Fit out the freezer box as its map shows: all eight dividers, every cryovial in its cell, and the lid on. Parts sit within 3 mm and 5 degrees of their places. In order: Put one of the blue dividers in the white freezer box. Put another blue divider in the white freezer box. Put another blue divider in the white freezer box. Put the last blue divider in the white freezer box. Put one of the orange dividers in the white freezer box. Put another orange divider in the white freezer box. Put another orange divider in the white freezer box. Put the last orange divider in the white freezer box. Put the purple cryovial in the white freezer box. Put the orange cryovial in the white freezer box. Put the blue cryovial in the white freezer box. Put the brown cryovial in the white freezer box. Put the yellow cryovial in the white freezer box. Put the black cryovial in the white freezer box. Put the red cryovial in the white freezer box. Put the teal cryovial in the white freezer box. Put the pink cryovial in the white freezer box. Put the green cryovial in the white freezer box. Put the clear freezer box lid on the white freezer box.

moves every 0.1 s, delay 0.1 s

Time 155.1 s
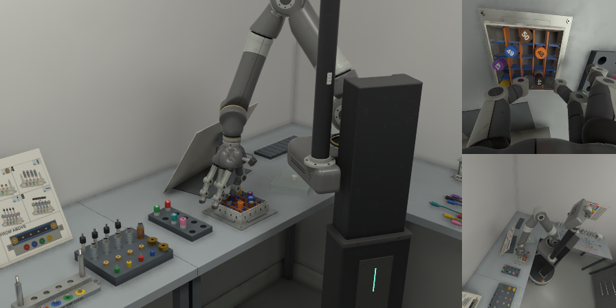C522 R498729727496600495432494426015t500480676i530597676m500519678r470594677e542569734

R500506500t500505498m500491497
Rt500502499m500497499
Rt500499500m500501500
Rt500498500m500502500
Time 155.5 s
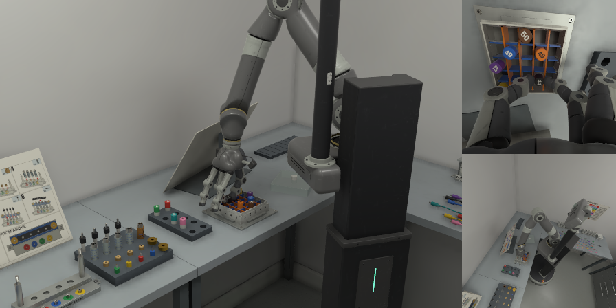C522 R498731727496600496432494426016t500480676i530597676m500519678r470594677e540571734

Rt500497500m500503500
hold
hold
Rt500498500i500513492r500515492
Ri500517490r500517491
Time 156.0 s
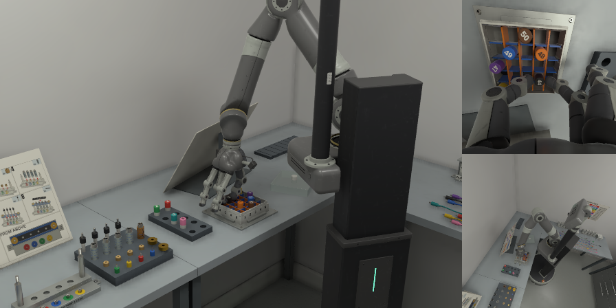C522 R498731727496600496432494426022t500477676i530597676m500522678r470594677e540571734

Ri500516490r500517490
Ri500516489r500516489
R500499500i500512491r500514489
R501492500
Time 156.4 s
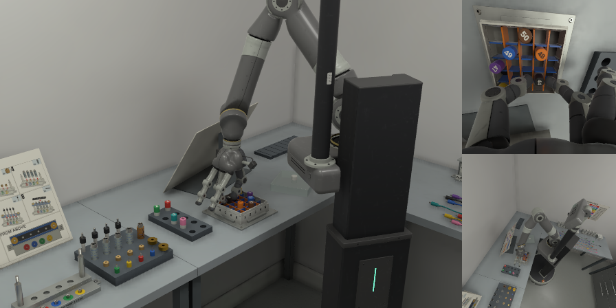C522 R498731727496600496432494426024t500476676i530615665m500522678r470614666e540571734

R499484499i500504496r500504496
R493479493500504500500r500505496
R485479486500509500500t500498500i500503497m500502500
R477487479500513500500i500503497
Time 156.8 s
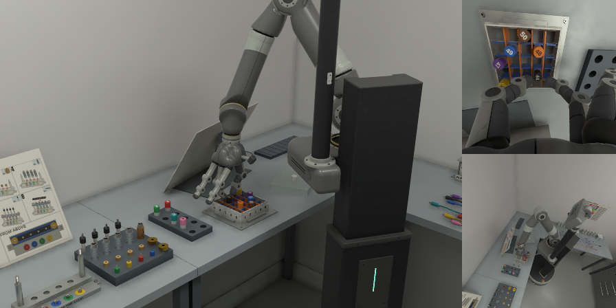C522 R497725726495600496431494428024t500476676i530621660m500522678r470621661e544567732

R471496475500516500500i500503497r500501499
R468501477500517500500i500503497
R466501480500517500500i500503497
R463499487500517500500i500503497e481510484
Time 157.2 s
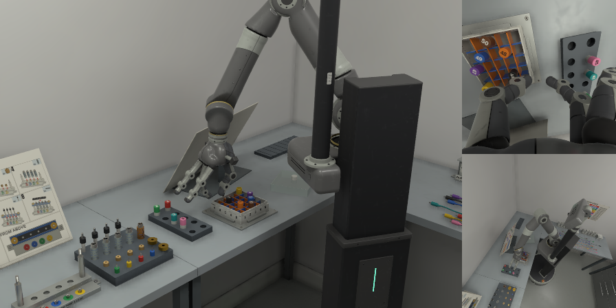C522 R485722716495600497416494446027t500474676i530620661m500524678r470625657e540568724

R461499494499517500500e481512487
R461500501499517501500i500503497e482513492
R461500507500517501500i500503497e482514496
R462500512500517500500i500503497
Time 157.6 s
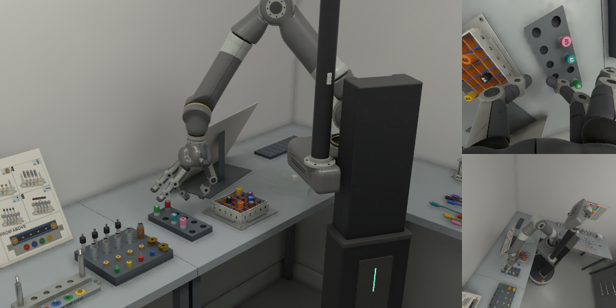C522 R468722713495600498404494471027t500474676i530618663m500524678r470625657e531573718

R464501515500517500500
R469504515500515501500i500505496
R474507512500512501500
R484509508500507501500
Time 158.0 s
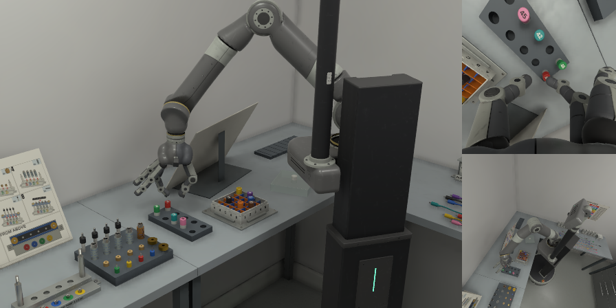C522 R452722719495600499400495496027t500474676i530616664m500524678r470625657e523581718

R493509504500503501500i500505496
R499505502i500505496
R500502500
hold
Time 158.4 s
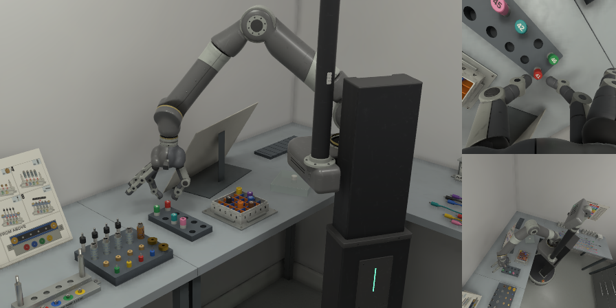C522 R447726721494600500400494504027t500474676i530623659m500524678r470625657e519585719

Ri500502498
hold
hold
hold
R501506500501500500500
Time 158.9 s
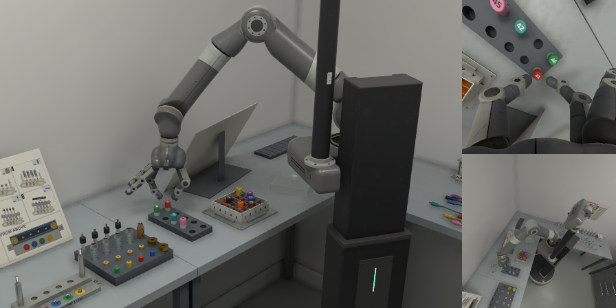C522 R447726721494600500400494503027t500474676i530623659m500524678r470625657e519585718

R501512500
R501514500
R500512500
R500507500
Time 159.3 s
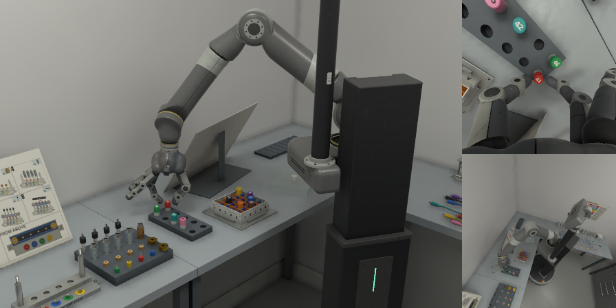C522 R447731721494600501400494503027t500474676i530623659m500524678r470625657e517587718

hold
hold
Rt500504500i500502498m500497500
Rt500505500m500496500
Rm500496500
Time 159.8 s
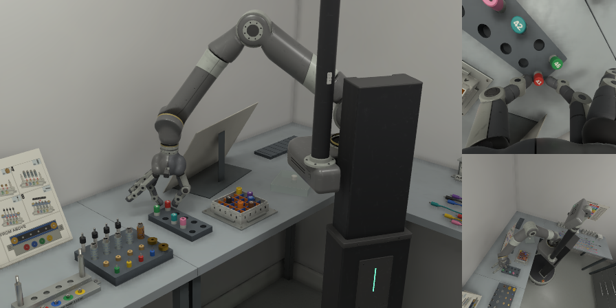C522 R447732721494600501400494503025t500475676i530623659m500523678r470625657e516588718

Rt500505500m500496500
Rt500505500m500496500
Rt500502500m500496500
Rt500502499i500502498m500496499r500499501
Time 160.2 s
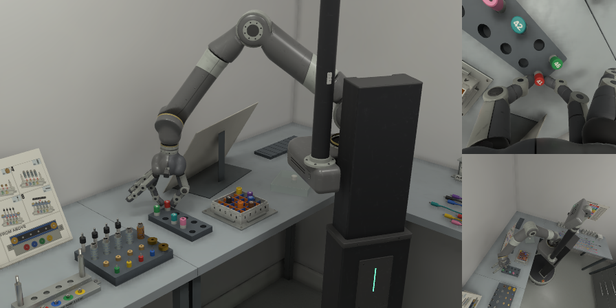C522 R447732721494600501400494503017t500480676i530622659m500520678r470625657e516588718

Rt500504498i500499500m500492497r500496504
Rt500507497i500495504m500489495r500493506
Ri500493506r500492507
Rt500508497i500494505m500489496r500490508
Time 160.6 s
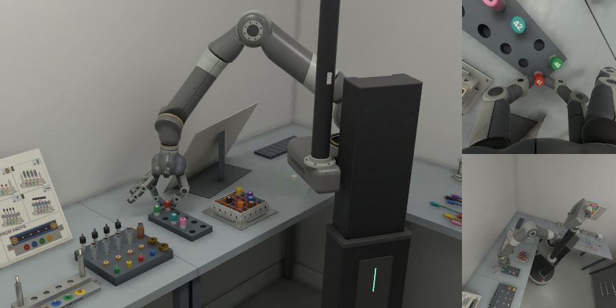C522 R447732721494600501400494503015t500480676i530616665m500518677r470619662e516588718

Ri500495503r500493505
Ri500495503r500494504
R501499500r500496503
R501491500i500502499r500495503
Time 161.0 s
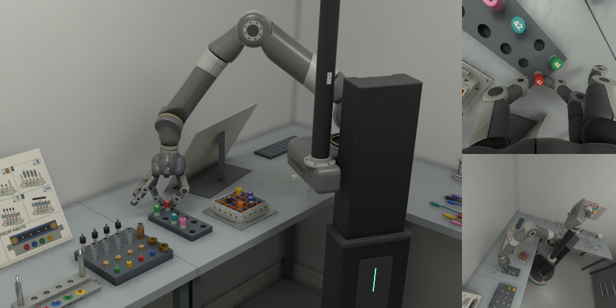C522 R447732721494600501400494503015t500480675i530605672m500518677r470610669e516588718

R500481500
R502470499r500498501
R506465496500502500500r500497501
R519472488500509500500i500501499r500497502
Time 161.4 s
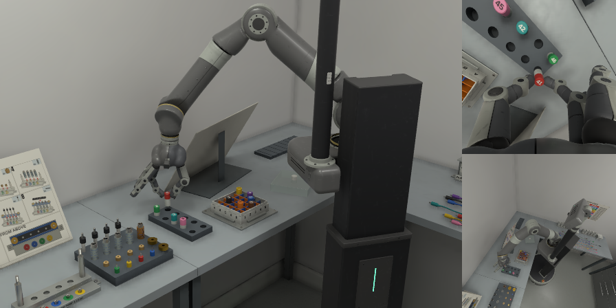C522 R448722721493600501400493504015t500480675i530607671m500518677r470606671e520584718

R532483481500515499500r500496502
R540492481500517499500r500495502
R543498487500518500500r500498501
R545500495500518500500r500497501
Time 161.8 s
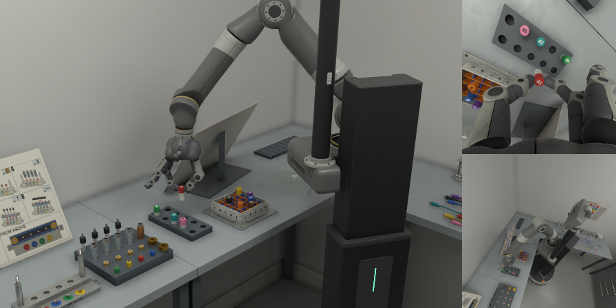C522 R462715713494600502404493526015t500480675i530603673m500518677r470600674e530573711

R545500503500518499500r500496502
R542500512500519499500
R537501520500518500500
R529503527500516500500
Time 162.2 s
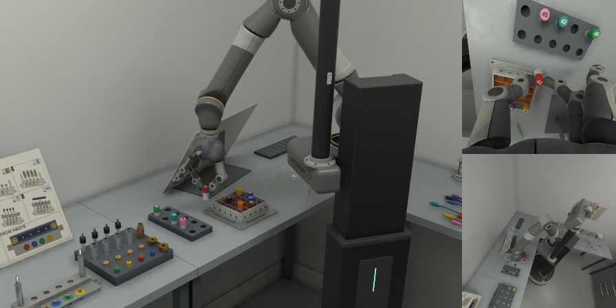C522 R482716716494600504415493553015t500480675i530603673m500518677r470596676e540566708

R521506529500514499500
R512509520500509499500
R505510509501504499500
R502507502
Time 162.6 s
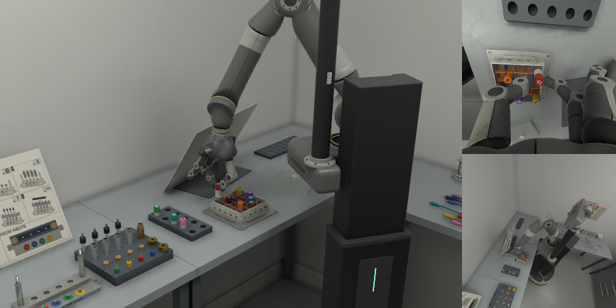C522 R490719726495600505426493567015t500480675i530603673m500518677r470596676e543564711

R500503500500500500500
R500501500
hold
hold
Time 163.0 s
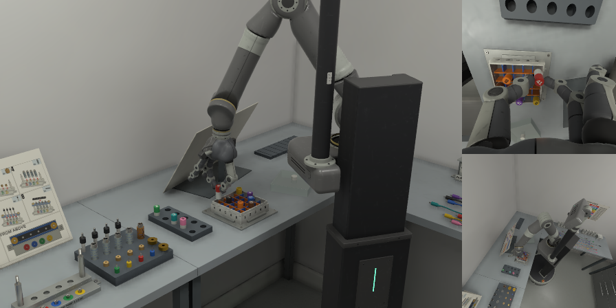C522 R490720727495600505426493567015t500480675i530603673m500518677r470596676e541565711

R500506500
R500512500
R499515499
R500515499
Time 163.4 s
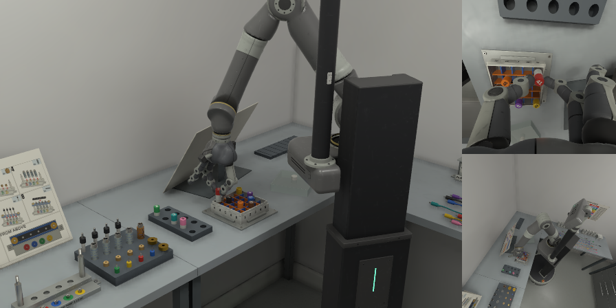C522 R490724726495600505426493567015t500480675i530603673m500518677r470596676e539567711

R500514500
R500512501
R500509500
R500506500t500506498i500504498m500492497r500499500
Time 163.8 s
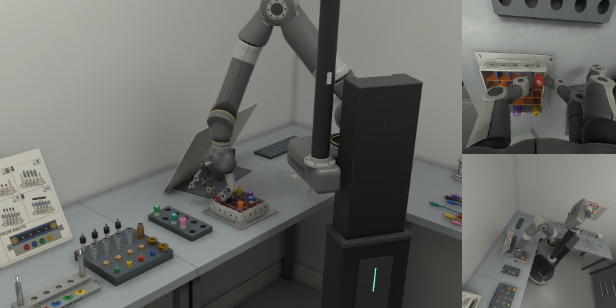C522 R490730726496600505426493567015t500480675i530603673m500518677r470596676e533571712

R500502500t500502499i500501499m500497499
Rt500499500i500499500m500501500r500501500
Rt500498500i500499501m500502500r500501500
Rt500497500i500496502m500502500
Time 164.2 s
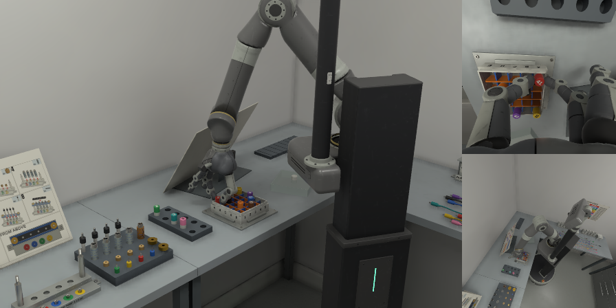C522 R490731726495600505426493567017t500479676i530603673m500520678r470596676e532571712

Rt500498500
Rt500498500i500503498m500501500r500503498
Ri500513492r500514492
Rt500498500i500516489r500517490
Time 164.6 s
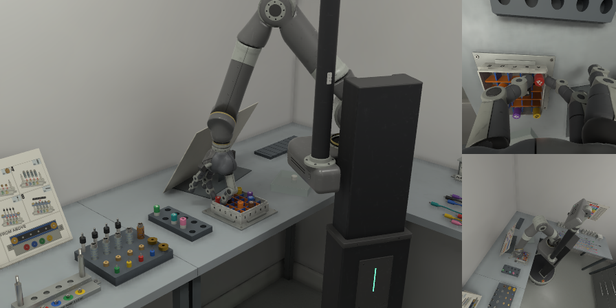C522 R490731726495600505426493567021t500477676i530603673m500521678r470598675e532572712

Ri500513491r500516490
Ri500510492m500501500r500515489
R500499500i500509492r500512491
R500492500r500508493
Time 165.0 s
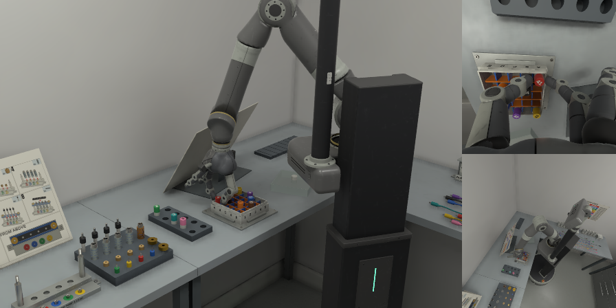C522 R490731726495600505426493567023t500475676i530619662m500522678r470618662e532572712

R500484499501501500500i500505496r500504496
R495479495500505500500i500503497
R488480489500509500500t500498500i500503497m500502500
R481488485500513500500i500505496
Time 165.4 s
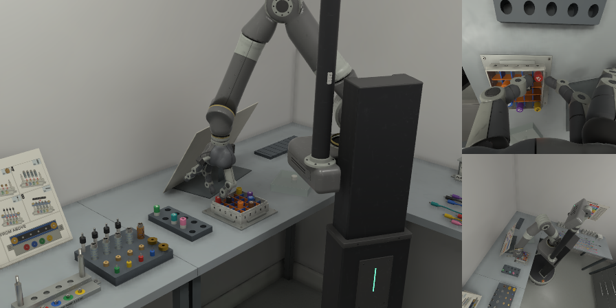C522 R488723725495600505430493571024t500475676i530619662m500522678r470624657e537568710

R477496481500516499500t500499500i500508493
R475500480500517499500
R476501481500517500500i500504496
R477500481500517501500
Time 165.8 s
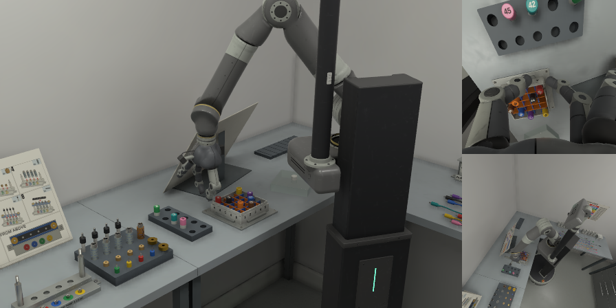C522 R478722717498600506449493586027t500474676i530625657m500524678r470624657e534570702

R477500480500517501500
R476500480500517500500
R476500480499517500500
R476500481499517500500
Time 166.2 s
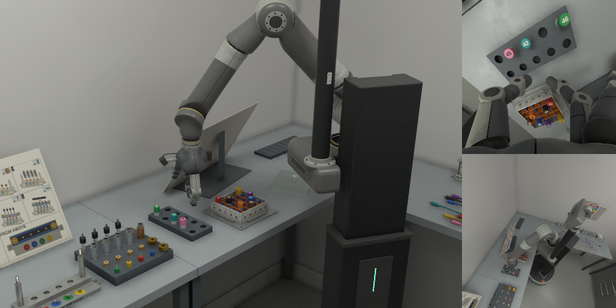C522 R467722708499600507475493597027t500474676i530625656m500524678r470624657e529575693

R477500481500516500500
R479504483500514501500
R483508486500512501500e491515484
R490509493500507501500
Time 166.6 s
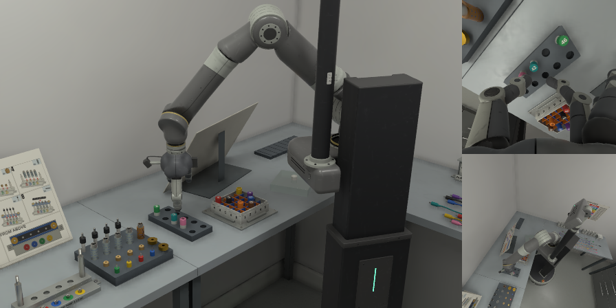C522 R457723700501600506499494600027t500474676i530625656m500524678r470624657e525581686

R496508496500503501500
R499505499
R500503500
hold
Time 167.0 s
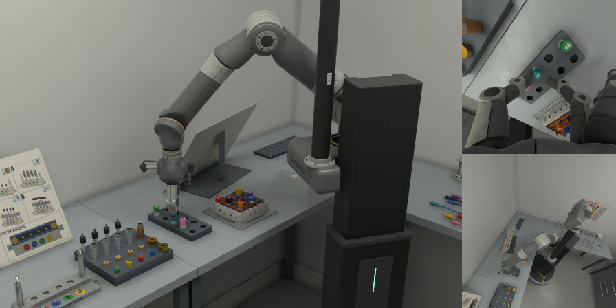C522 R455726698500600506504494600027t500474676i530625656m500524678r470624657e522585683

hold
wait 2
R500506500
R500513500
R500514500
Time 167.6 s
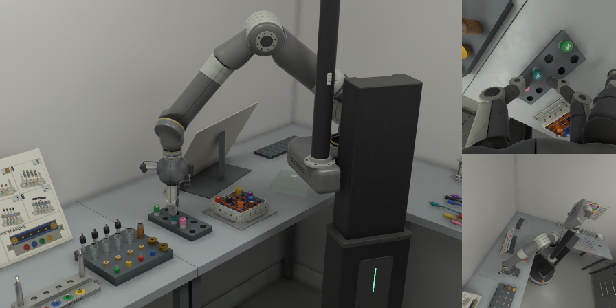C522 R455727698500600506503494600027t500474676i530625656m500524678r470624657e521586683

R500511499
R500507499
hold
hold
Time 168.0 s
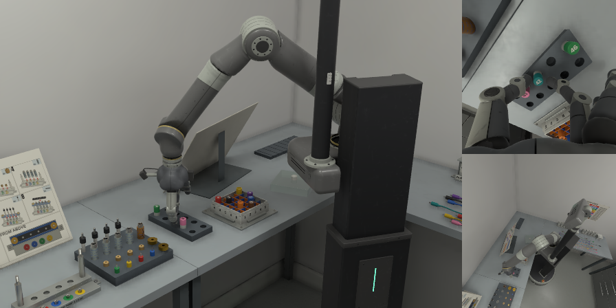C522 R455732698500600506503494600027t500474676i530625656m500524678r470624657e519589683

R501499500t500504500m500497500
Rt500505500m500496500
hold
Rt500505500m500496500
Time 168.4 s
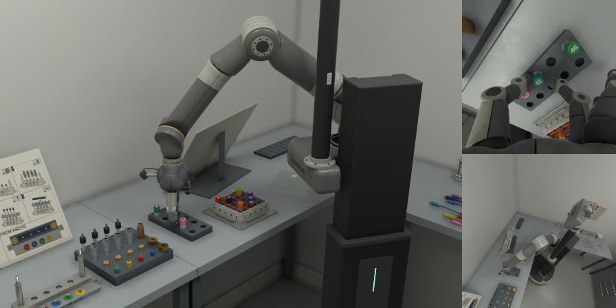C522 R455732698500600506503494600021t500477676i530625656m500522678r470624657e519589683

Rt500505500m500496500
Rt500501500m500496500
Rt500501499i500499501m500497499r500500501
Rt500504498i500494505m500492497r500497503
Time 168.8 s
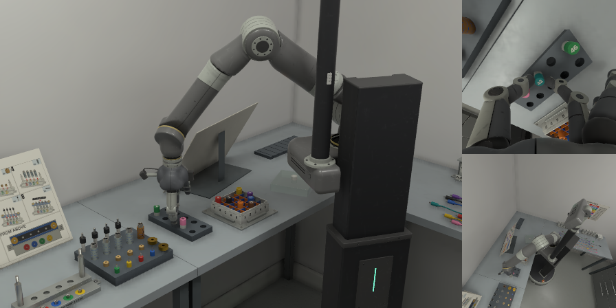C522 R455732698500600506503494600017t500479676i530625656m500520678r470624657e519589683

Rt500507497i500493506m500489496r500493506
Ri500492506m500490496r500493506
Rt500508497i500492506m500490496r500492506
Ri500492506r500492506
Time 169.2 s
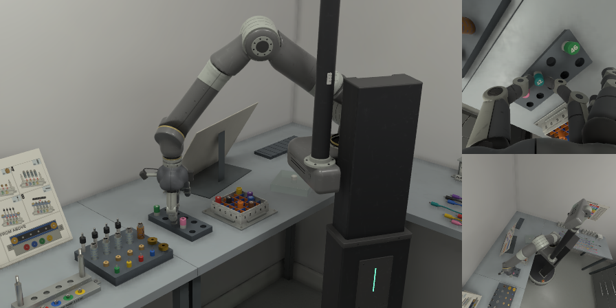C522 R455732698500600506503494600015t500480675i530617663m500518677r470618662e519589683

Ri500492505r500492506
R500499500i500492505r500492505
R500491500i500492505r500492505
R501481500i500492505r500492505
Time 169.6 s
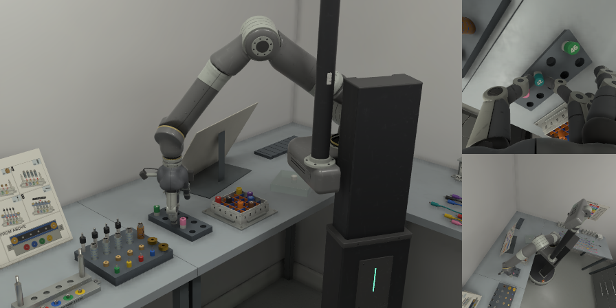C522 R455732698500600506503494600015t500480675i530608669m500518677r470608669e519589683

R502470501500499500500i500492505r500492505
R506465504500497499500i500491504r500493504
R517471512500491499500
R530483519500485500500
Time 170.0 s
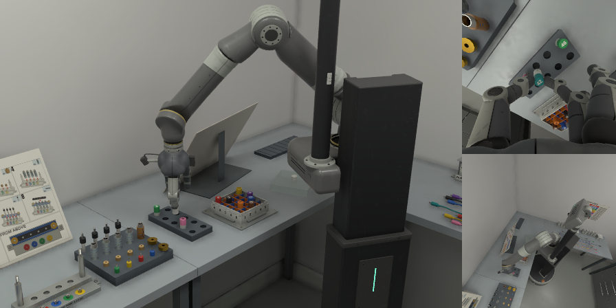C522 R457719699500600506499494600015t500480675i530597675m500518677r470600675e525581684

R536493523500483500500
R537498524501482499500
R538500523501482499500
R538500524501482500500
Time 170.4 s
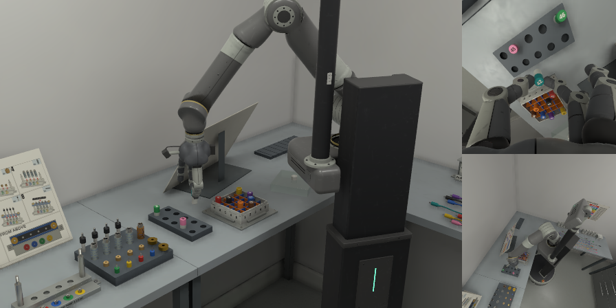C522 R473716709498600507472493596015t500480675i530595676m500518677r470599675e535571692

R536500525501482500500
R534500526501482499500
R530500530500482499500
R527500533500482499500
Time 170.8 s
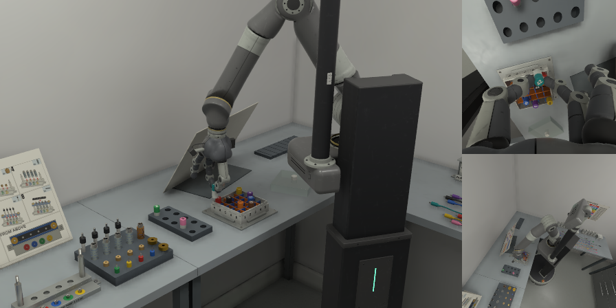C522 R489716721496600507446492584015t500480675i530595676m500518677r470598675e543564701

R522503533501484500500
R517506530501486500500
R510509519500491499500
R505510509500496499500
